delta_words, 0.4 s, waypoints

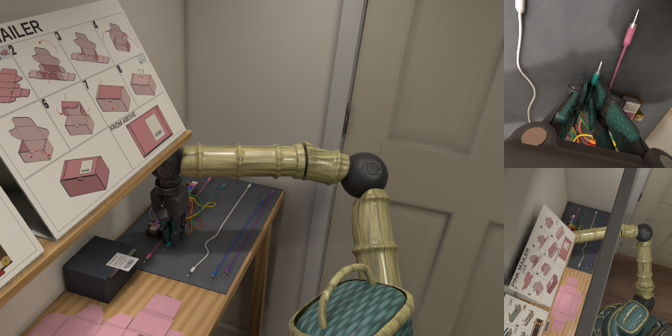R -161 742 973, 4 99 11, -93 0 37, 14. Base. Camera 763, 3 48 88, 100 -6 0

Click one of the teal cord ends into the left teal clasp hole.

R left 3 down 1 near 7 tipaway 0 close 14 B500500500
